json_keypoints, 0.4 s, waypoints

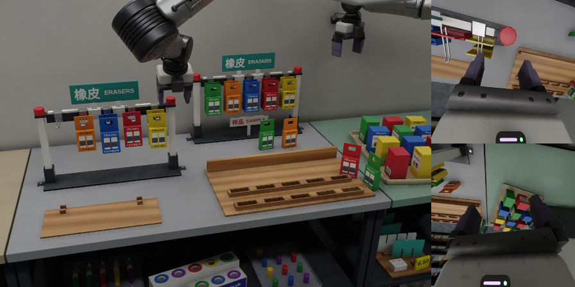R 430 -329 1155, 0 1 -100, 7 -100 -1, 94. L 365 376 1115, 34 -6 -94, -20 -98 -1, 66. Base. Camera -835 868 1583, 80 -42 -43, -46 -89 0
{"right": {"points": [430.1, -329.7, 1275.2, 426.2, -272.0, 1155.6, 434.7, -385.6, 1154.8]}, "left": {"points": [323.8, 383.9, 1227.5, 356.0, 334.2, 1114.7, 373.1, 418.4, 1115.1]}, "base": [0.0, 0.0, 0.000]}

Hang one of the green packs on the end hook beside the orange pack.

{"right": {"points": [429.9, -329.6, 1275.3, 426.3, -272.0, 1155.6, 434.8, -385.7, 1154.9]}, "left": {"points": [325.9, 236.6, 1203.1, 359.4, 187.2, 1090.3, 374.0, 272.9, 1090.6]}, "base": [0.0, 0.1, 0.000]}
